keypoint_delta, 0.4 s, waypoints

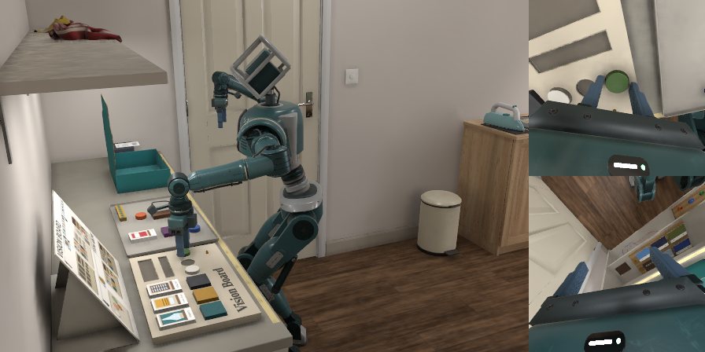R -209 563 2418, 0 100 0, -7 0 -100, 110. L -260 727 1435, 0 100 0, 15 0 99, 46. Base. Camera 767, -1 33 95, 100 2 0

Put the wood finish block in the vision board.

R500500500 L493474529500501505499501496 B500499500
